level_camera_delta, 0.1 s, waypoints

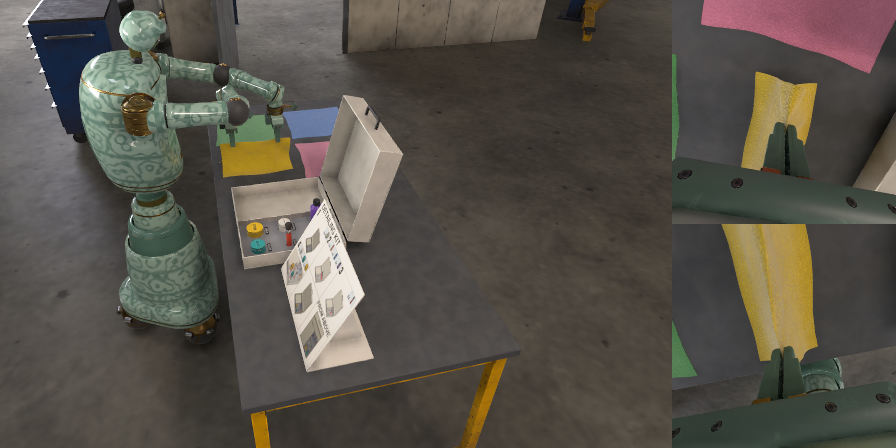R -420 1036 1877, -1 100 -1, 25 -1 -97, 2. L -235 1035 1921, 1 100 0, 25 0 -97, 2. Base. Camera 1160, 1 61 79, 100 -1 0

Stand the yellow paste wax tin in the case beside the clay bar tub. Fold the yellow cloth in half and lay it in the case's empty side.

R500484500501500499501 L500483500500500500498 B500499500
